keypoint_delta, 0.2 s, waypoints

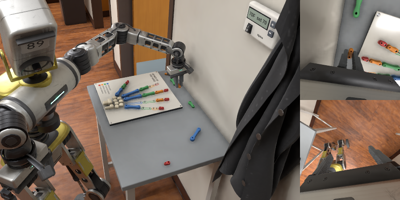R -274 615 402, 0 100 0, -37 0 -93, 110. L 162 855 1187, 9 99 4, -91 10 -40, 15. Base. Camera 910, 1 63 78, 100 -1 0

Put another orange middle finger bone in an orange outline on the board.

R499500500 L438490508507498500461502508
